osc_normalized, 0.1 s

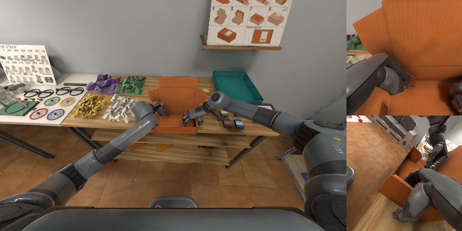R 543 -118 817, 1 4 -100, 2 100 4, 67, tips 17 5 123, 27 88 124, 6 89 124, -16 89 121. L 601 55 858, 12 -52 -84, -96 -28 3, 0, tips 16 -40 123, 24 -51 125, 6 -51 124, -13 -52 121. Base. Head 0 50. Camera 123 0 1398, 64 0 -76, 0 -100 0

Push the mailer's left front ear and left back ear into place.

[0.000, 0.000, 0.000, 0.000, 0.000, 0.000, -0.47, 0.000, 0.000, 0.000, 0.000, 0.000, 0.000, 0.000, 0.000, 0.000, 0.000, 0.000, 0.000, -0.026, 0.026, 0.066, -0.124, 0.021, 0.018, 1.00, 0.002, 0.012, 0.003, 0.000, -0.011, 0.001, 0.000, -0.019, 0.001, 0.003, -0.017, 0.000, 0.000, 0.000, -0.001, 0.000, 0.000]
